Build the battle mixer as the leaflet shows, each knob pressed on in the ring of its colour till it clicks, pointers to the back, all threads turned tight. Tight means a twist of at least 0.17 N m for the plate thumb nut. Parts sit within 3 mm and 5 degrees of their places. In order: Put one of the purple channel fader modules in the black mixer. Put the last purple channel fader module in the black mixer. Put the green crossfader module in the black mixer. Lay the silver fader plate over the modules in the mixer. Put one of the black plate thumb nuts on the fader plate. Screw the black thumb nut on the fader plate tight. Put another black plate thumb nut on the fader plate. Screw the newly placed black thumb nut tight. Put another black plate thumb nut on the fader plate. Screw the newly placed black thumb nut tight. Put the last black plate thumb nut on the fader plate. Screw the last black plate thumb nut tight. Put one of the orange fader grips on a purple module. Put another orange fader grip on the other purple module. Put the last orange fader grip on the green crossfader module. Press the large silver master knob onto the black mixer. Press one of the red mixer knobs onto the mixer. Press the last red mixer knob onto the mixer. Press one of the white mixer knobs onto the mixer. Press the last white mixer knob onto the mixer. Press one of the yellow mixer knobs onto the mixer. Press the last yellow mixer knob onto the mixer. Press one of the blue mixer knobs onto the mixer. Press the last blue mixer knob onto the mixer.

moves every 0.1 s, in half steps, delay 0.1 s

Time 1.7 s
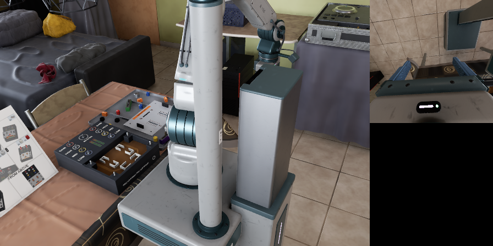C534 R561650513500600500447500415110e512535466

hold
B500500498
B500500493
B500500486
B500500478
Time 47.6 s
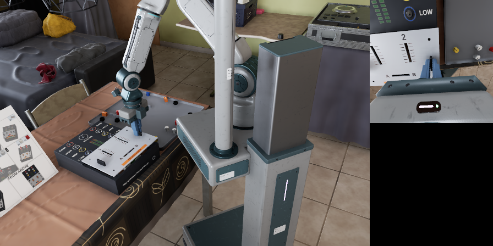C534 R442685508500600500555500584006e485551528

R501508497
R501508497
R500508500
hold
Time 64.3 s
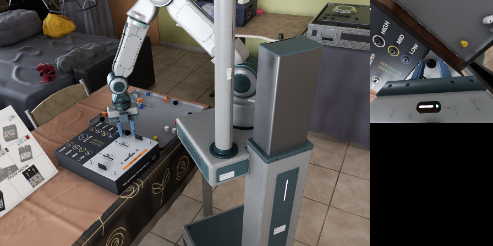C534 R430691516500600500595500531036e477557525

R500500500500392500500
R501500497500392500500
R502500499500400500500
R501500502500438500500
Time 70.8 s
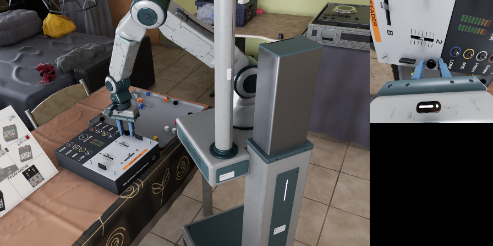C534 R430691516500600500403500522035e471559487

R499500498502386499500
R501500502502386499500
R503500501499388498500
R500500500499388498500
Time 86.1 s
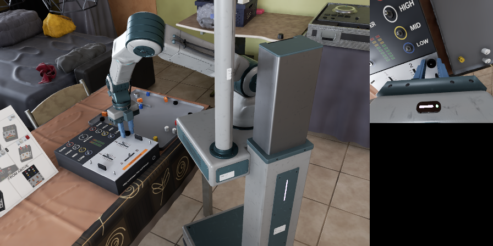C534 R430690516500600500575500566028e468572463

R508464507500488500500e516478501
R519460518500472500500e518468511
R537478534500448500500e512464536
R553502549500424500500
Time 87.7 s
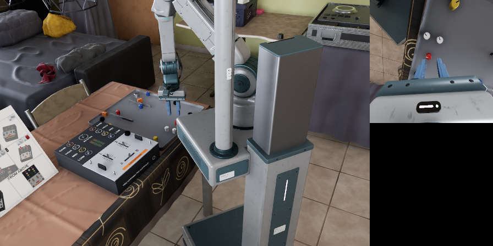C534 R477696558500600500400500502028e484553530

R563518557500410500500
R554516546500422500500
R539512533502444499500
R523506521502466499500
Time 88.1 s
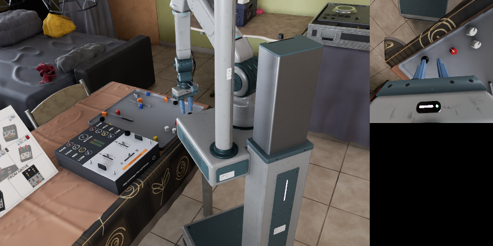C534 R489700569500600500419499442028e497555549

R509502509500484500500
hold
R503500501
hold
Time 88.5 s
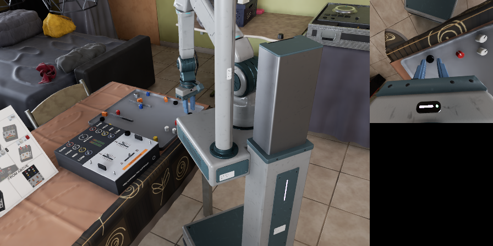C534 R491701571499600500425499433028e500556552

R500500500
hold
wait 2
R502512504500500500506
R504524505500498500500
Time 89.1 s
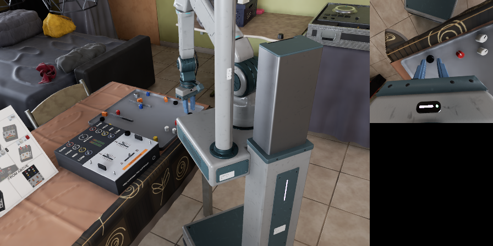C534 R491701571499600500425500434032e500557553

R504530505
R501528502
R499518498
hold
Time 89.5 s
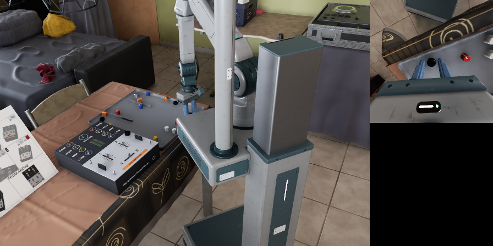C534 R492707572500600500426499433034e500561557

hold
hold
R501500502500500500466
hold
hold
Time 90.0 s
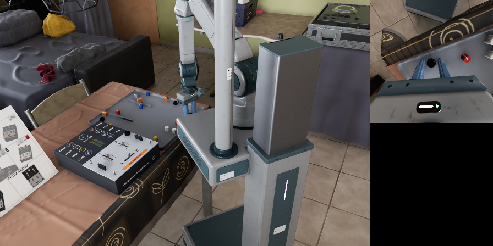C534 R492707572499600500426499433022e500561558

hold
R500498500
R499486498
R498472496500496500500
R486456484500480500500
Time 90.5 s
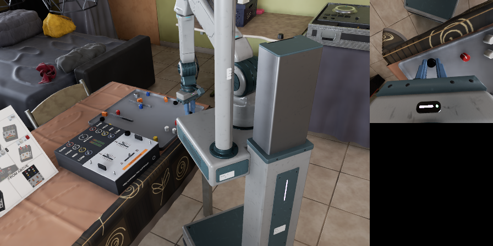C534 R492705572499600500426499433022e500560557

R469450466499460498500
R448458443501430497500
R431470426500406500500
R425474418500396500500
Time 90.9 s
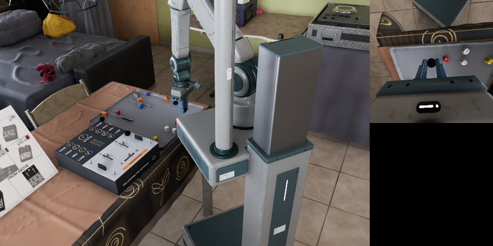C534 R481695560500600500468500405022e496551542

R424474416500394500500
R422474415500392500500
R422474415500392500500
R422474415500392500500
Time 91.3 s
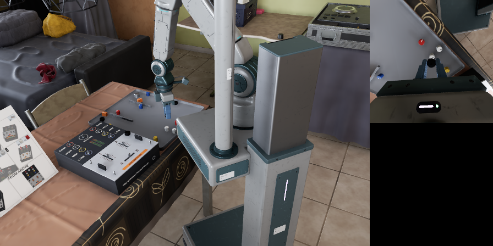C534 R466690544500600500539500408022e492548531

R422474415500392500500e489494461
R423476417497392499500e486498469
R423478417498394501500e485504481
R422482415500394500500
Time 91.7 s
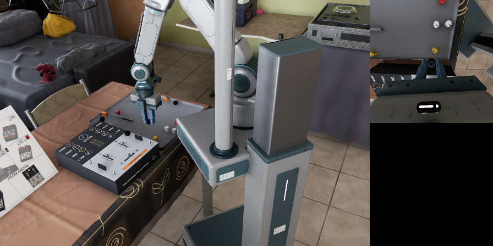C534 R447684523500600500597500476022e488547522

R424486414500392500500
R422494415500392500500
R423500417498392501500
R423502417498392501500
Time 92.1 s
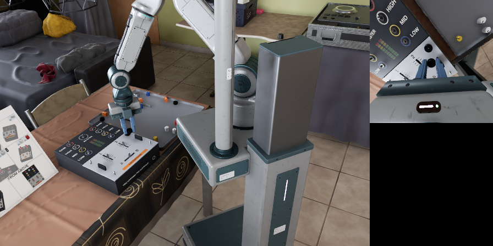C534 R432682507500600500589500546022e483551521

R423504417500392500500
R424504414500392500500
R424504416498394501500e447558489
R432502423498404501500e451556485
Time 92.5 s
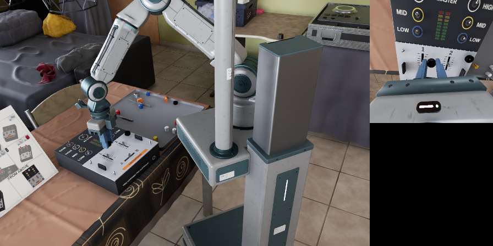C534 R413683486501600500516500599022e468565521

R442502434500418500500
R458502455501442502500
R475502474499464503500
R490500487498484501500
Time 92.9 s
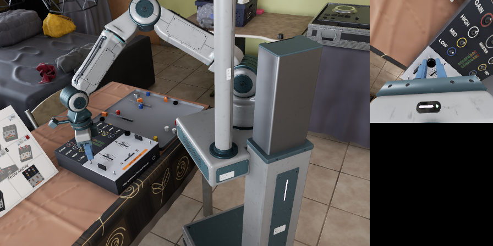C534 R403683476500600500473500596022e462573519

R498500496500496500500
hold
R501498502500500500500
hold
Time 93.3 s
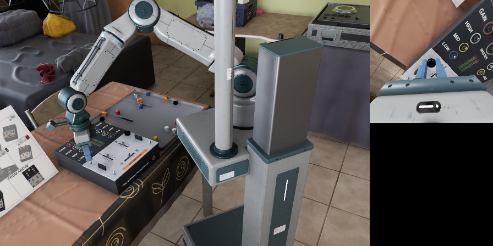C534 R403683475500600500468500595022e461575518

hold
hold
R503508501
R501518502
R500520500
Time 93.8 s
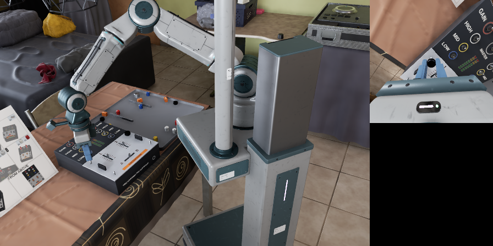C534 R403684475500600500468500595022e461575519

R500518500
R502516499
R500520500
hold
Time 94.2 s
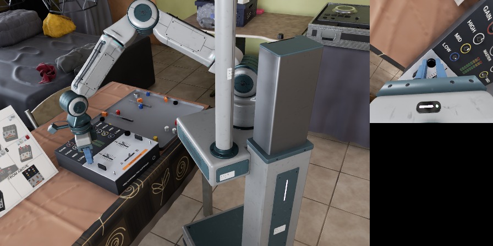C534 R403687475500600500468500595022e460577518

R498502501
hold
hold
R500502500501548502500
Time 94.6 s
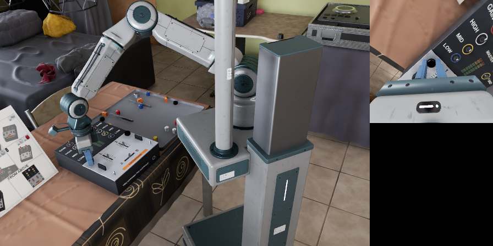C534 R403689475500600500468500595022e459578518

R500504500501596502500
R500504500500612500500
R500504500500612500500
R500504500501614502500
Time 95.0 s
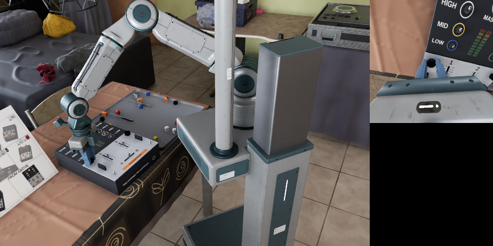C534 R403689475500600499534501594022e460575514

R500504500501614502500
R501504502500614500500
R501504502500614500500
R501504502500616500500e506486451
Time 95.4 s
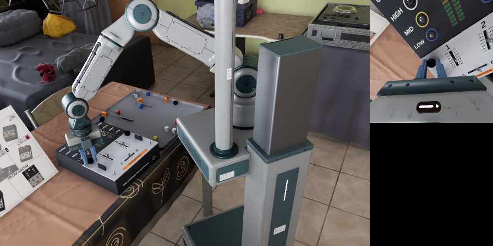C534 R403689475500600500593500536022e461571505

R501504502500616500500
R500502500500614500500
R500502500500614500500
R500502500500614500500
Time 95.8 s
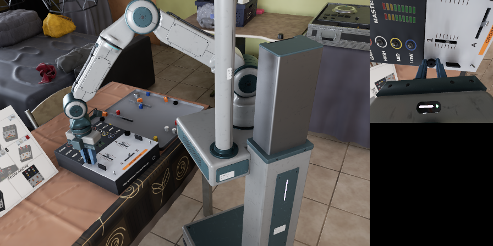C534 R403689475500600500588500452022e462568496

R500502500500614500500
R500502500500614500500
R500502500500614500500
R500502500500614500500
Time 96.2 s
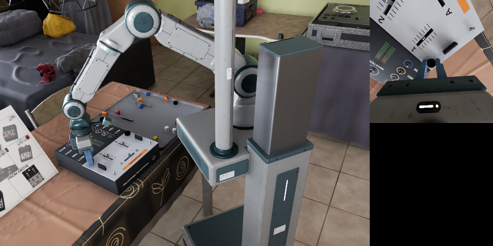C534 R403689475500600500521500402022e464567487

R500502500500614500500
R500502500501614502500e508506450
R500502500501614502500
R500502500498614501500
